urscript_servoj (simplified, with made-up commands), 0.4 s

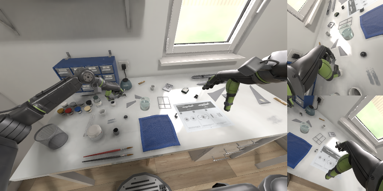R joints 71 88 -29 135 -87 94 -134, 329 -327 249, 0 0 -100, 100 0 0, 96, tips 15 -12 123, 21 106 124, 4 106 125, -13 107 122, -28 104 102. L joints 75 35 -68 86 86 -66 -18, 551 93 81, 2 1 -100, -45 89 0, 11, tips 17 -28 106, 18 -64 108, 7 -43 69, -10 -41 62, -21 -40 56. Torso joints 276. Base. Camera 104 -13 501, 73 -11 -68, -15 -99 0
right: servoj([1.2328, 1.5442, -0.5018, 2.3510, -1.5244, 1.6475, -2.3450])
right: rq_move(0)
right: set_thumb([0.015, -0.012, 0.123])
right: set_index([0.021, 0.106, 0.124])
right: set_middle([0.004, 0.106, 0.125])
right: set_ring([-0.013, 0.107, 0.122])
right: set_little([-0.028, 0.104, 0.102])
left: servoj([1.3123, 0.6167, -1.1918, 1.4997, 1.5056, -1.1551, -0.3072])
left: rq_move(226)
left: set_thumb([0.017, -0.028, 0.106])
left: set_index([0.018, -0.064, 0.108])
left: set_middle([0.007, -0.043, 0.069])
left: set_ring([-0.010, -0.041, 0.062])
left: set_little([-0.021, -0.040, 0.056])
set_torso([0.276])
set_base([0.000, 0.000, 0.0000])

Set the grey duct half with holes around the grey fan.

right: servoj([1.2332, 1.5432, -0.5015, 2.3513, -1.5249, 1.6486, -2.3444])
left: servoj([1.2536, 0.5638, -1.1719, 1.5844, 1.6749, -1.2666, -0.6543])
left: rq_move(231)
left: set_thumb([0.018, -0.029, 0.105])
left: set_index([0.018, -0.062, 0.107])
left: set_middle([0.007, -0.043, 0.070])
